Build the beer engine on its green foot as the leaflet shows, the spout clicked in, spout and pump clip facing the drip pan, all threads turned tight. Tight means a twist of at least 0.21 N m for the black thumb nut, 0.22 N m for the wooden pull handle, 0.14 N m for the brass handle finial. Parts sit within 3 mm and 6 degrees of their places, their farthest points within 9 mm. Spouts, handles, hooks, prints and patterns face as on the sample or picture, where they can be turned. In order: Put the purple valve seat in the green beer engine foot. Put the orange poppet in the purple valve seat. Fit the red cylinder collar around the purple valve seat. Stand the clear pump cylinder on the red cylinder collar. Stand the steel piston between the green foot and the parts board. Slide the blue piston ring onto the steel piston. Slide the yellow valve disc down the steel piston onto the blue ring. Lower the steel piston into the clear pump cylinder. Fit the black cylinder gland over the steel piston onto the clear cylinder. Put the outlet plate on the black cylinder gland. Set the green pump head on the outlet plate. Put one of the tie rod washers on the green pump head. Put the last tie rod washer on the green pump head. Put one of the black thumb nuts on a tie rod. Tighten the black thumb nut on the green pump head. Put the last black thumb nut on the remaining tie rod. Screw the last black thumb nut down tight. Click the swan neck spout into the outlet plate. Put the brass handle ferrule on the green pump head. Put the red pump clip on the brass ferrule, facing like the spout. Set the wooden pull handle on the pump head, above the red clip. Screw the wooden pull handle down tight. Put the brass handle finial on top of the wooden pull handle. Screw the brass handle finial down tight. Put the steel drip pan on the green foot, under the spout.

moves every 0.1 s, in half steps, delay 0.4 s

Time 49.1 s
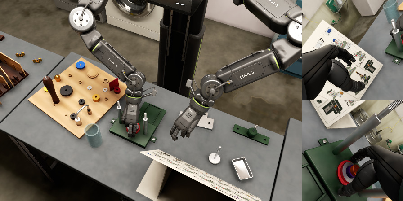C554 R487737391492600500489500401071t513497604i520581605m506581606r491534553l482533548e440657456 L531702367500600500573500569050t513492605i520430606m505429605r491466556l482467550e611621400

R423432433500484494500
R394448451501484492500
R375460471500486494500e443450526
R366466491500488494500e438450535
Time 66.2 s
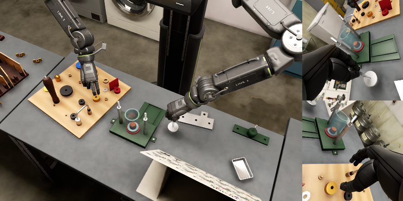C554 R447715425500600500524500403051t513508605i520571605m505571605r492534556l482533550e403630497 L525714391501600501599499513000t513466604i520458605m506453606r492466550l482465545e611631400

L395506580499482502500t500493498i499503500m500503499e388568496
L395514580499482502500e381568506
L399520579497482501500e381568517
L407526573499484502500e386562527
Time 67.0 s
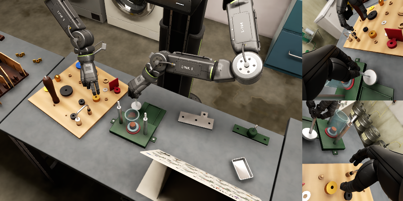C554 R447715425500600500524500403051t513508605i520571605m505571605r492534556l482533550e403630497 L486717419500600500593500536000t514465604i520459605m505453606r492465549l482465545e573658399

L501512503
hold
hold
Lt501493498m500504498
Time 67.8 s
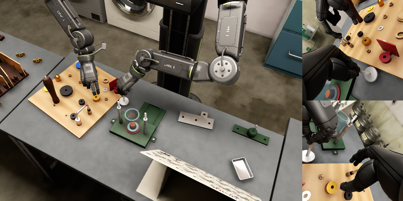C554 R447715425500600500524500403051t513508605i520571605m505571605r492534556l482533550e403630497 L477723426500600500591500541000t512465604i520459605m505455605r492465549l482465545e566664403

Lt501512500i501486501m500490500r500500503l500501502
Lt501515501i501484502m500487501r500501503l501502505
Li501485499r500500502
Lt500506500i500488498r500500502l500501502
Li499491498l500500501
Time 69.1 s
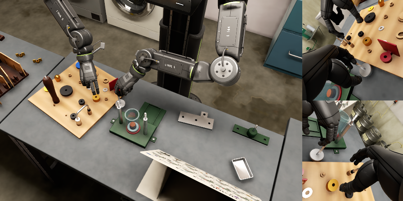C554 R445716428502600500527500404058t513504605i520574606m506574605r492534556l482533550e402629500 L478721425500600500591500541027t513479604i520437604m505442605r492466555l482467550e567663402

Re509552538 Li498503500m501501500
Re512552535 Li499503500
Re514552534 Li500502500m499499501
Re517552533 Li501501500
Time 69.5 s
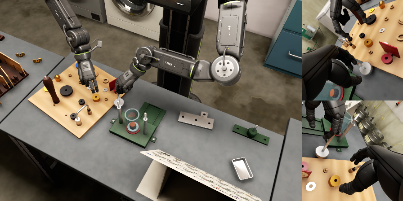C554 R445716429503600501529500404058t513504605i520575606m506575605r492534556l482533550e402633504 L478719425500600500591500541025t513479604i520439605m505443605r492466556l482467550e567662401

R502500501e519554531
Re522556530
R491504520501492496500e516532536 L508482496t500506500i500494500m500494500
R472514554503480490500e501492549 L519450487t500512500i500489500m500488500
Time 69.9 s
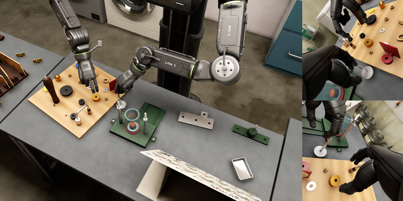C554 R445716429503600501529500404059t513504605i520575606m506575605r492534556l482533550e404642511 L478719425500600500591500541023t513479604i519442605m506443605r492466556l482467550e567662401

R454522584507470483500 L537430470t500512500i500488500m500488500
R443526599508464482500 L559432452m500492500
R440526603509462480500 L577442436e591438472
R440526603511460480500 L588450427e603436480
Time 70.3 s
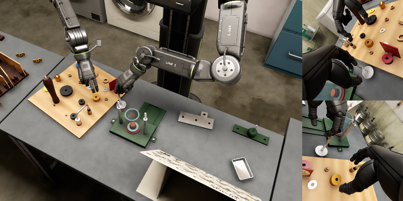C554 R444717431504600502531500405059t513504605i520575606m506575605r492534556l482533550e407651517 L478718425500600500591500541030t513482604i520439605m505440605r492466556l482467550e567662401

R442526603512460481500 L591454424500500500500e606434490
R442526603512460481500 L591456426e602436501
R444526604514460481500 L589456425
R444528604516460482500 L589456425
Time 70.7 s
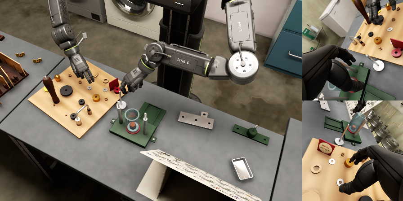C554 R433722450515598510553501415059t513504605i520575606m506575605r492534556l482533550e405642528 L490705415500600500591500540050t513492604i520429605m505429605r492466556l482467550e582650396

R452530592515464486500 L588458427
R462532572514472490500 L586458429
R477528545510482495500 L575462436
R490516524505490497500 L560470450
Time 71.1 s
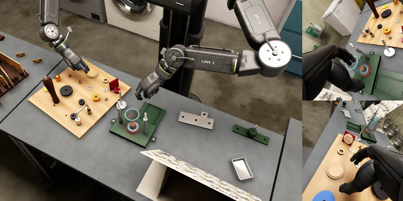C554 R424726466521595521569500428059t513504605i520575606m506575605r492534556l482533550e406641530 L504699403500600500592500540050t513492604i520429605m505429605r492466556l482467550e596642396

R497506510 L540480467
L522488484
hold
hold
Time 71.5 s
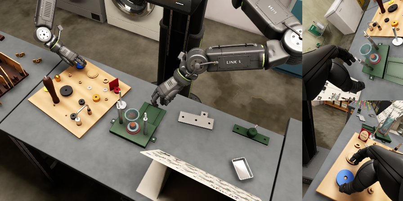C554 R418732478524592530580499440059t513504605i520575606m506575605r492534556l482533550e406645529 L519691390500600500592500540050t513492604i520429605m505429605r492466556l482467550e614631402

hold
hold
hold
R504500501
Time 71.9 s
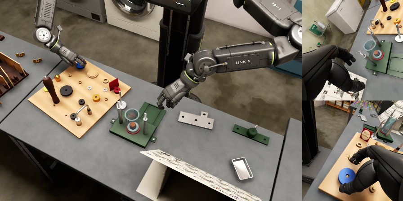C554 R418732478523592531580500440059t513504605i520575606m506575605r492534556l482533550e406645529 L521690388500600500591500540050t513492604i520429605m505429605r492466556l482467550e616630404

L503502503
R504500501
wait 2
R502516501 L502498501
R502530501502500501500
R502536501
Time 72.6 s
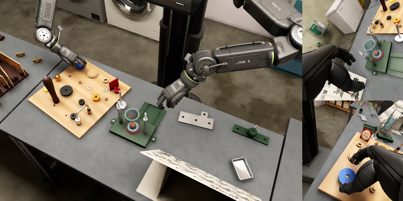C554 R418732478523592531580500440059t513504605i520575606m506575605r492534556l482533550e406645529 L521690388500600500591500540050t513492604i520429605m505429605r492466556l482467550e616630404

R500530500
R502518501
R501508503
hold
Rt500501500i500498500m500497500
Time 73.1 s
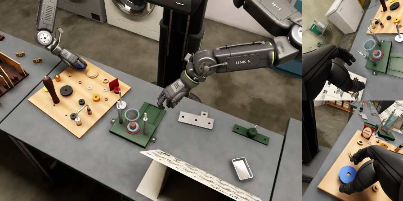C554 R418737478523592532580500440059t513504605i520575606m506575605r492534556l482533550e408649527 L521690388500600500591500540050t513492604i520429605m505429605r492466556l482467550e616630404

Rt500504500i500496500m500495500
Ri500496500m500495500
Rt500504500i500496500m500495500
Rt500503500i500496500m500495500
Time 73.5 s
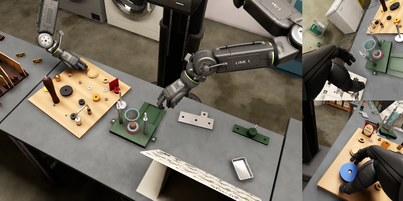C554 R418739478523592532580500440059t513504605i520575606m506575605r492534556l482533550e408649526 L521690388500600500591500540050t513492604i520429605m505429605r492466556l482467550e616630404

Rt500503500i500495500m500495500
Rt500503500i500495500m500495500
Rt500504500i500495500m500495500
Ri500495500m500495500
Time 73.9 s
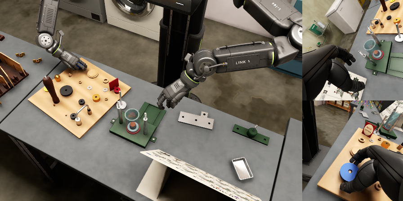C554 R418739478523592532580500440050t513507605i520570605m505569605r492534556l482533550e408649526 L521690388500600500591500540050t513492604i520429605m505429605r492466556l482467550e616630404

Rt500499500i500495500m500501500
Rt500505499i500497499m500497499
Rt501519497i499492498m500491497r500500498l500500499
Rt502526495i499489498m499488497l501500498
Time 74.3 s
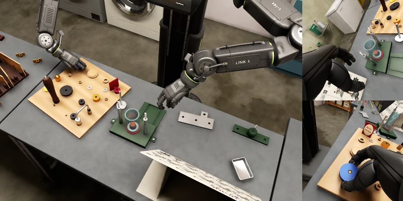C554 R418739478523592532580500440041t513510605i520564606m505564605r492534556l482533550e408649526 L521690388500600500591500540050t513492604i520429605m505429605r492466556l482467550e616630404

Rt502524495i499489498r500500497
R502496501t502524495i499488498m500487497l501501498
R502488501i498487497r500500498l501500498
R504476499t502525494m500487496r500500498l500500498
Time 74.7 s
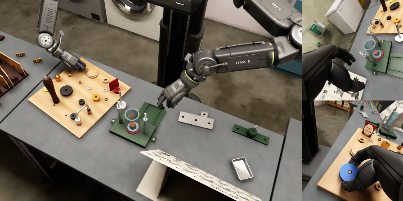C554 R418739478523592532580500440039t513511604i520562605m506563605r492534555l482533550e408649526 L521690388500600500591500540050t513492604i520429605m505429605r492466556l482467550e616630404

R510458495
R519444485500502500500r500500498l500500498
R543442463500508500500
R564448443500512500500t502528493i499485496m500486495r500500498l500501498
